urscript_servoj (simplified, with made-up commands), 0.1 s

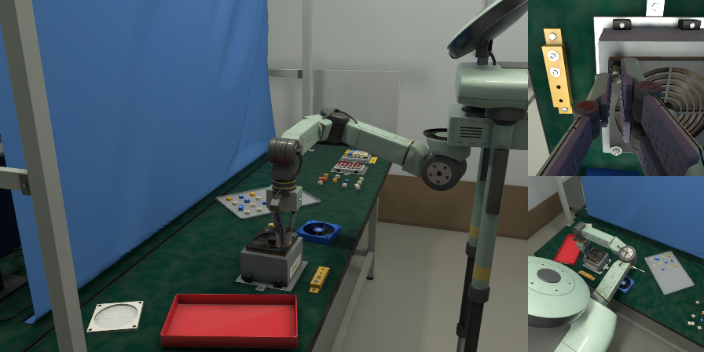R joints 13 106 -88 101 -74 89 -1, 618 317 135, 0 0 -100, 100 -2 0, 7. Torso joints 605. Base. Camera 257 1463 712, 32 -89 -31, -94 -33 -2
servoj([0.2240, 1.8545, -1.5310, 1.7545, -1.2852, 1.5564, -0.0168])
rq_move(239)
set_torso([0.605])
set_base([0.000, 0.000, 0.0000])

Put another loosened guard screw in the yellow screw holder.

servoj([0.2547, 1.8844, -1.4878, 1.7949, -1.2467, 1.5774, 0.0036])
rq_move(242)
set_base([0.000, 0.000, -0.0001])
